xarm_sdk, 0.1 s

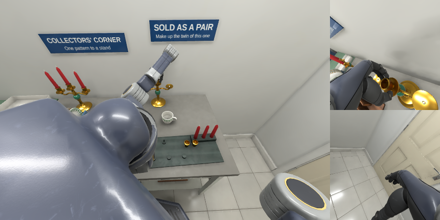R 399 -338 192, 0 0 -100, 100 0 0, 96, tips 15 -12 123, 21 106 124, 4 106 125, -13 107 122, -28 104 102. L 448 690 213, 1 0 -100, 33 -94 0, 33, tips 15 -23 124, 24 -70 125, 7 -71 125, -10 -40 62, -22 -40 57. Base. Head 55 46. Camera 80 68 664, 39 57 -72, 82 -57 0
right.set_servo_cartesian([398.6, -338.2, 192.2, -179.8, 0.0, 90.0])
right.set_gripper_position(850)
right.move_thumb(14.9, -12.0, 123.1)
right.move_index(21.1, 105.6, 124.2)
right.move_middle(3.9, 106.3, 125.3)
right.move_ring(-12.6, 106.7, 121.6)
right.move_little(-28.2, 104.3, 102.2)
left.set_servo_cartesian([447.6, 690.3, 213.3, -180.0, -0.4, 19.2])
left.set_gripper_position(294)
left.move_thumb(14.7, -22.5, 124.4)
left.move_index(24.0, -70.4, 125.2)
left.move_middle(6.8, -71.1, 125.1)
left.move_ring(-9.9, -39.7, 62.0)
left.move_little(-22.1, -39.9, 56.7)
base.move(0.0, 0.0, 0.0)
head.move(55.1, 46.1)

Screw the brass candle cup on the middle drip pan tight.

right.set_servo_cartesian([398.3, -338.4, 192.2, -179.9, 0.0, 90.0])
left.set_servo_cartesian([447.7, 689.9, 214.0, -179.8, 0.3, 37.2])
left.set_gripper_position(289)
left.move_thumb(14.5, -22.3, 124.4)
left.move_index(23.9, -70.5, 125.2)
left.move_middle(6.8, -70.1, 125.1)
left.move_ring(-10.0, -39.5, 64.2)
left.move_little(-21.6, -39.6, 58.4)
base.move(0.0, -0.1, 0.0)
